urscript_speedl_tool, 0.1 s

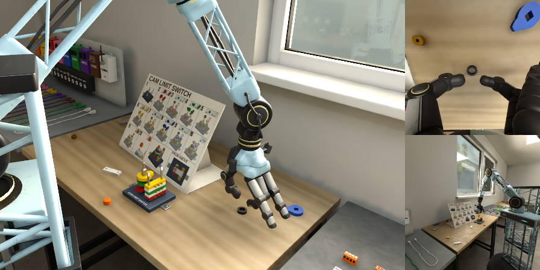R 136 596 828, 0 100 0, 66 0 -75, 29, tips 0 -27 157, 30 122 159, 0 25 160, -30 124 157. Camera 636, 1 43 90, 100 -3 0

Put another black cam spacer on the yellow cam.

speedl(in_tool([0.000, 0.001, 0.081, 0.00, 0.00, 0.00]), a=5)
rq_move(206)
set_thumb([0.000, 0.000, 0.000])
set_index([0.000, 0.000, 0.000])
set_middle([0.000, 0.000, 0.000])
set_ring([0.000, 0.000, 0.000])
